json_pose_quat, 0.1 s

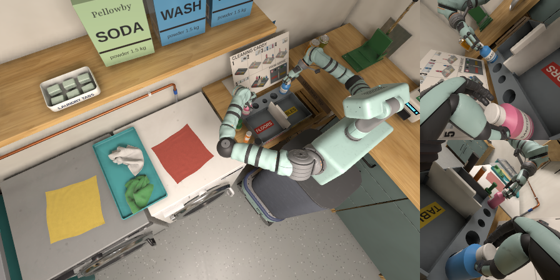R 456 -215 134, 1 3 -100, 18 98 3, 25, tips 12 19 104, 16 56 105, 3 57 105. L 475 79 136, -1 -1 -100, -18 98 -1, 48, tips 13 -9 104, 17 -70 105, 4 -69 105. Base. Camera 71 708 1234, 29 -26 -92, -58 -81 4
{"right": {"position": [0.456, -0.215, 0.134], "rotation": [0.002, 0.090, 0.996, 0.015], "gripper": 0.025, "thumb": [0.012, 0.019, 0.104], "index": [0.016, 0.056, 0.105], "middle": [0.003, 0.057, 0.105]}, "left": {"position": [0.475, 0.079, 0.136], "rotation": [0.003, 0.088, -0.996, 0.006], "gripper": 0.048, "thumb": [0.013, -0.009, 0.104], "index": [0.017, -0.070, 0.105], "middle": [0.004, -0.069, 0.105]}, "base": [0.000, 0.000, 0.000]}

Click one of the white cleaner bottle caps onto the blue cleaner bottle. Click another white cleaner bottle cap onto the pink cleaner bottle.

{"right": {"position": [0.456, -0.215, 0.133], "gripper": 0.033, "thumb": [0.012, 0.014, 0.103], "index": [0.016, 0.062, 0.105], "middle": [0.003, 0.063, 0.105]}, "left": {"middle": [0.004, -0.070, 0.105]}}
